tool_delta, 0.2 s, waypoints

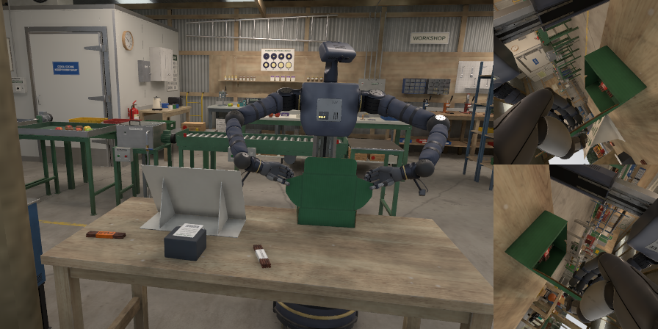R 188 424 1488, 81 34 -48, 47 13 87, 19, tips 15 30 124, 21 64 125, 4 64 125, -13 63 122, -27 65 109. L 524 423 1447, -90 34 -28, 25 -14 -96, 20, tips 15 -29 124, 21 -62 126, 4 -65 125, -12 -62 121, -28 -65 110. Base. Camera 611, 0 23 97, 100 -2 0

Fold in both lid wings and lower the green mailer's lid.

R500500505500500500501t500499500i500501500m501500500r500499500l500499500 L500501505500500500495t499497500i500501500m500504500r500501500l500501500 B500500501
